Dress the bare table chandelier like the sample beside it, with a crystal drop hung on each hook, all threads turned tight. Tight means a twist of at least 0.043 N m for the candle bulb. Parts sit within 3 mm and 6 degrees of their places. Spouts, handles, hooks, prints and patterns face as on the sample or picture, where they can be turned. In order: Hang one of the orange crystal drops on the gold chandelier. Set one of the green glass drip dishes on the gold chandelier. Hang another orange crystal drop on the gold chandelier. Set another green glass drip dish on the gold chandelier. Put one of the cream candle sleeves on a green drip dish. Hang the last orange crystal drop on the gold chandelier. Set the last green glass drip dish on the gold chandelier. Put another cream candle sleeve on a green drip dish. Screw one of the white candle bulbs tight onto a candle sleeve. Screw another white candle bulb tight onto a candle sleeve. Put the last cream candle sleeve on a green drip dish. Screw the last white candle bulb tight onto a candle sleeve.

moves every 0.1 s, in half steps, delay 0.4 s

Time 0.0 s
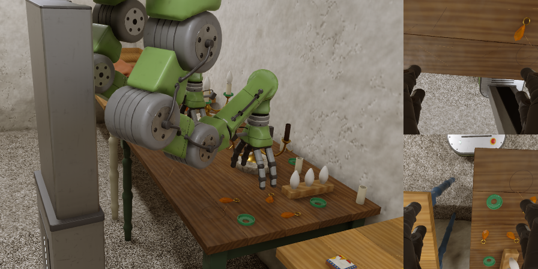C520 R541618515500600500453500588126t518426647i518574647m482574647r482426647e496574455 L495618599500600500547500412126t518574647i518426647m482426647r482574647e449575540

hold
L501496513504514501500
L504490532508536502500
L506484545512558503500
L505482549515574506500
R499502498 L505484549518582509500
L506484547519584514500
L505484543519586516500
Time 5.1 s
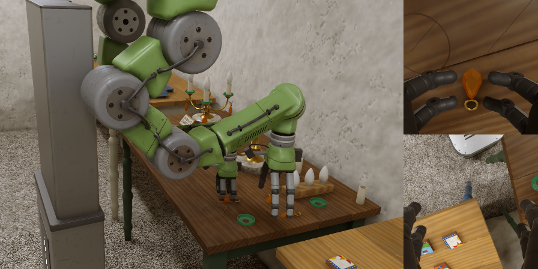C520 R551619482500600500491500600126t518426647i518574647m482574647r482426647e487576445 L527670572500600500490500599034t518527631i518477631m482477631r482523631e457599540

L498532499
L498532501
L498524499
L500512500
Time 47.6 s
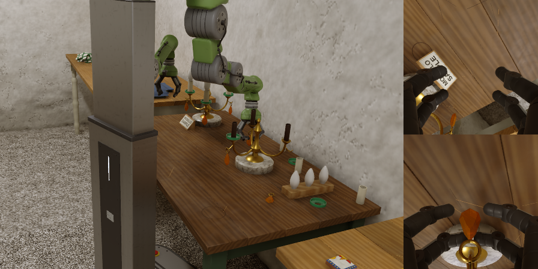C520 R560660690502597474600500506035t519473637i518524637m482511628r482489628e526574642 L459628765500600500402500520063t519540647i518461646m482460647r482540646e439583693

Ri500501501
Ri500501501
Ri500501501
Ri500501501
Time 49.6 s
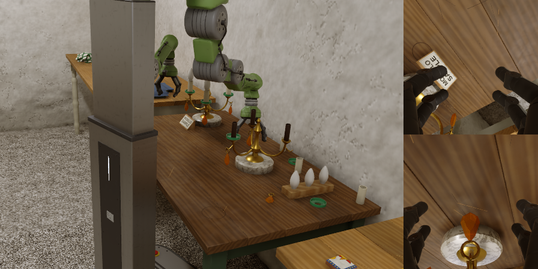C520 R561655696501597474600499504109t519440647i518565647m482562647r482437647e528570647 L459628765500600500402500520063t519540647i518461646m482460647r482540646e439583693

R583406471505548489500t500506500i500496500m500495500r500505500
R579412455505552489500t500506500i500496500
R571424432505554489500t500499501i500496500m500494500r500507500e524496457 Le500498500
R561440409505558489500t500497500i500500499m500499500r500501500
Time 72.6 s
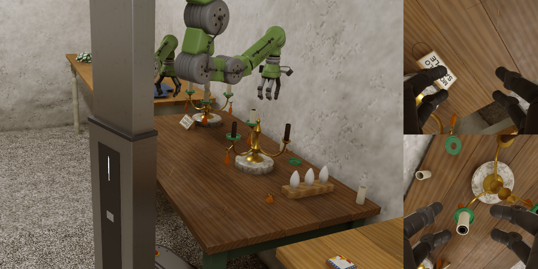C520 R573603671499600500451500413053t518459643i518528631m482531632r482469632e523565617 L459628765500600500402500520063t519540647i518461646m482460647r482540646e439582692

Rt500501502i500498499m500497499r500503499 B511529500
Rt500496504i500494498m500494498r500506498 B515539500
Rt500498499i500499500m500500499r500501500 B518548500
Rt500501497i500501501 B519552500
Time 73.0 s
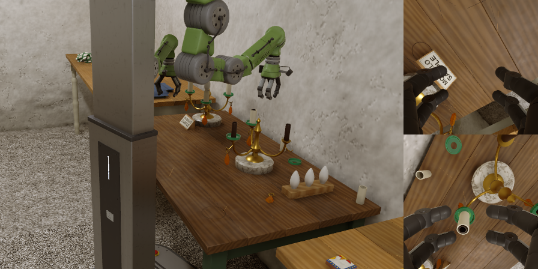C520 R571603674499600501451500413037t518473631i518525631m482526631r482474631e522565620 L457627768500600500402500520063t519540647i518461646m482460647r482540646e438582695

Ri500503501m500503501 B519554499
Rt500502499m500501501 B519551499
Rt500504500r500499500 B517546500
R501500496 B514538500
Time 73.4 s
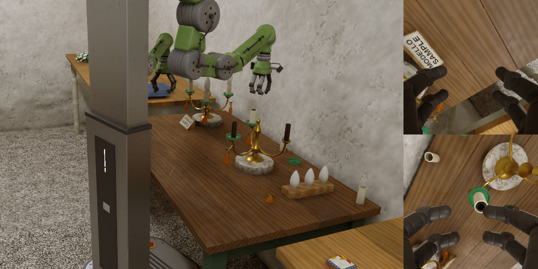C520 R563603693499600500451500413037t518470632i518523630m482524630r482477630e513565639 L449628787500600500402500520063t519540647i518461646m482460647r482540646e429582714

B511528500
B507516500
hold
hold
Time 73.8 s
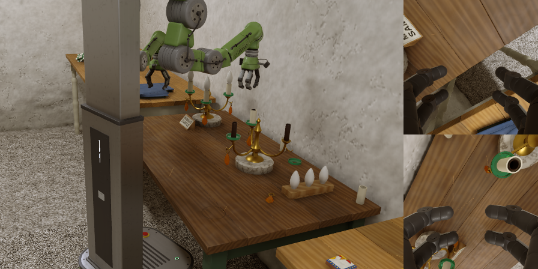C520 R553603713500600500451500413034t518474631i518525631m482525631r482475631e504565659 L439629807500600499402500520063t519540647i518461646m482460647r482540646e420582734

hold
hold
hold
hold
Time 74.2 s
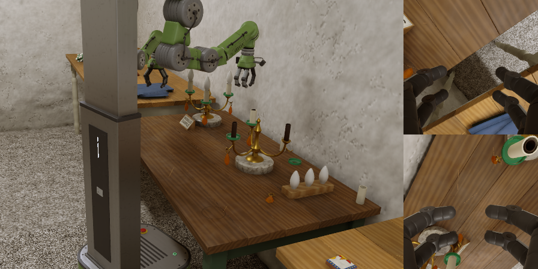C520 R552603716500600500451500413034t518475631i518525631m482525631r482475631e502565663 L438628811500600500402500520063t519540647i518461646m482460647r482540646e419582738

hold
hold
hold
hold
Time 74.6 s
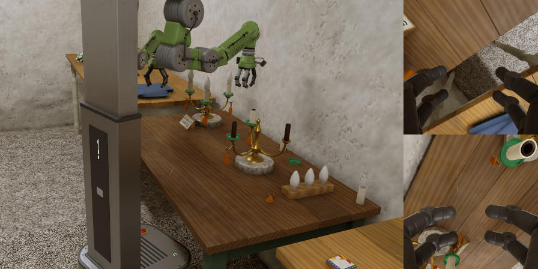C520 R552603716500600500451500413034t518475631i518525631m482525631r482475631e503565663 L438628811500600499402500520063t519540647i518461646m482460647r482540646e419582738

R498504499 L498504499
R498514499e500514500 L498514499e500514500
R499528498e500528500 L501528498e500528500
R499536498e500536500 L501534498e500536500
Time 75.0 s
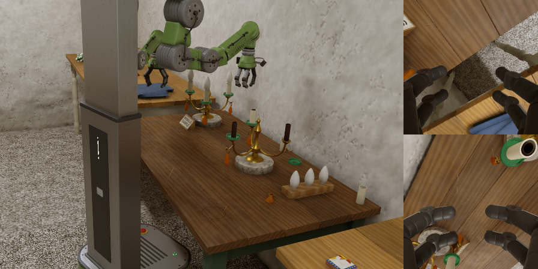C520 R552603716499600500451500413034t518475631i518525631m482525631r482475631e503565663 L438628810500600500402500520063t519540647i518461646m482460647r482540646e419582738

R501528498e500528500 L501528498e500530500
R501514498 L498514499
hold
hold
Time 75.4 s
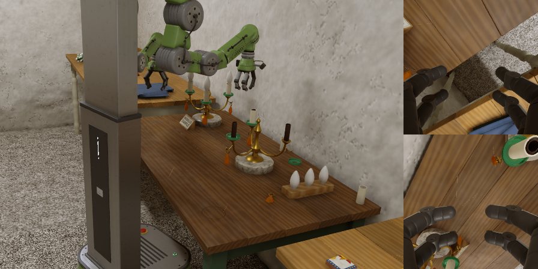C520 R552609716500600500451500413034t518475631i518525631m482525631r482475631e502570663 L438634810500600500402500520063t519540647i518461646m482460647r482540646e419587738

hold
hold
R517500478500504500500t500502500i500498500m500498500r500502500
R539500451500508500500t500502499i500497499m500497499r500503499
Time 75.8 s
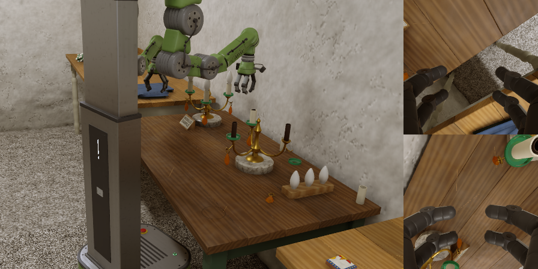C520 R552610716500600500451500413034t518475631i518525631m482525631r482475631e503572663 L438635811500600500402500520063t519540647i518461646m482460647r482540646e419589738

R560500425500512500500t500501500i500498500m500498500r500502500
R573498408500516500500t500501499i500497499m500497499r500503499
R579498402500520500500t500500501i500500501m500500501r500500501
R579498402498524499500m500501500r500499500
R579500402498526499500i500501500r500499500
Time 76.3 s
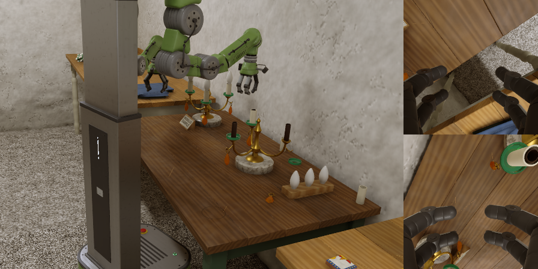C520 R558610709499600500448500415030t518477630i518523630m482523630r482477630e504572660 L438635811500600500402500520063t519540647i518461646m482460647r482540646e419589738

R579498402499526498500
R578498399499528498500
R575500396499530498500t500500499e543486472 Le500502500
R563502391499530498500
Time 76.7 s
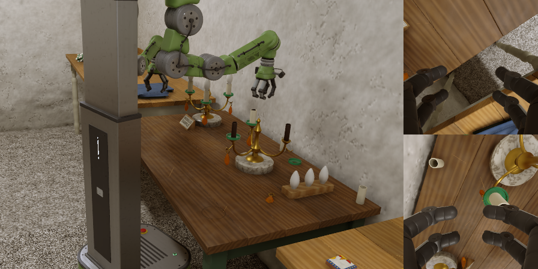C520 R575610689499600500435499424030t518477631i518523631m482523631r482477631e512570654 L438635811500600500402500520063t519540647i518461646m482460647r482540646e419589738

R546504386499530498500
R521508379499532498500
R494512378500534500500
R464518384498532499500
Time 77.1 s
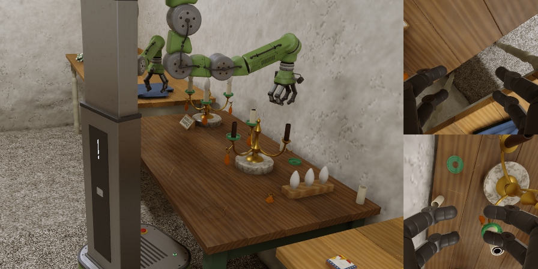C520 R592610666499600500420500440030t518477631i518523630m482523630r482477630e521568648 L438635811500600500402500520063t519540647i518461646m482460647r482540646e419589738

R443524391498532499500
R435532397498532499500
R439538398498532499500
R445548398498532501500
